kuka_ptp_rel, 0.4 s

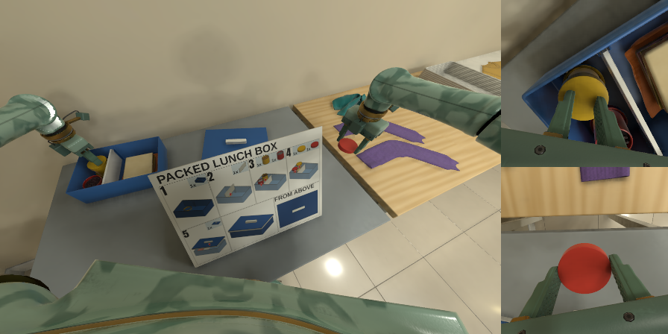R joints 93 37 -98 68 119 -94 -71, 590 -289 119, 1 0 -100, -76 -65 0, 62. L joints 65 71 -68 60 113 -91 -7, 446 618 71, 1 0 -100, -35 -94 0, 26. Torso joints 325. Base. Head 7 54. Camera 141 6 551, 58 7 -81, 12 -99 0

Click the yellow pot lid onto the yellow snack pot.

R: PTP_REL {A1 -0.11, A2 0.28, A3 0.03, A4 0.22, A5 -0.11, A6 0.19, A7 -0.14}
R: GRIP(50.5)
L: PTP_REL {A1 0.98, A2 1.64, A3 0.51, A4 2.61, A5 0.55, A6 -1.89, A7 1.91}
L: GRIP(59.5)
